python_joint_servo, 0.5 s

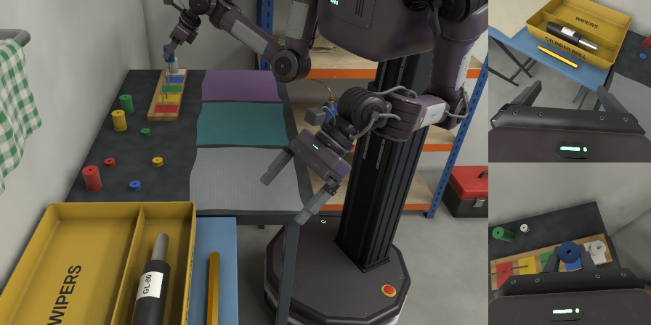R joints 11 -9 65 117 -32 -81 -1, 386 -557 916, 47 -33 -82, -57 -82 0, 35. L joints -24 -8 18 136 -34 -64 17, 442 261 934, 71 0 -71, 0 -100 0, 110. Torso joints 757. Base. Camera 773 734 1422, -38 -72 -58, -89 46 1
right.servo_j([0.196, -0.164, 1.139, 2.033, -0.559, -1.420, -0.015])
right.gripper.move(0.035)
left.servo_j([-0.419, -0.137, 0.318, 2.375, -0.591, -1.109, 0.298])
left.gripper.move(0.110)
torso.move(0.757)
base.move(0.000, 0.000, 0.000)

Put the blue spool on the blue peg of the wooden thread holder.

right.servo_j([0.141, -0.143, 1.127, 1.996, -0.630, -1.356, 0.086])
right.gripper.move(0.032)
left.servo_j([-0.420, -0.135, 0.317, 2.375, -0.588, -1.107, 0.297])
